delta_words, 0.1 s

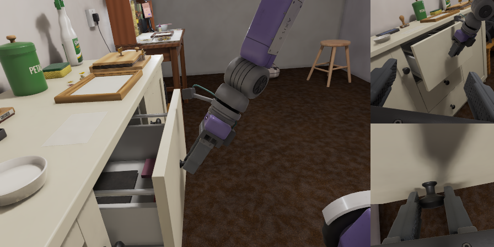R -14 331 461, -58 80 -17, 4 24 97, 34. L 219 173 138, -73 7 68, 64 42 64, 94. Camera 416, -4 45 89, 100 8 0

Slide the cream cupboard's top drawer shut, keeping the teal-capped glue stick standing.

R left 34 away 2 cw 1 tipleft 3 close 33 L left 1
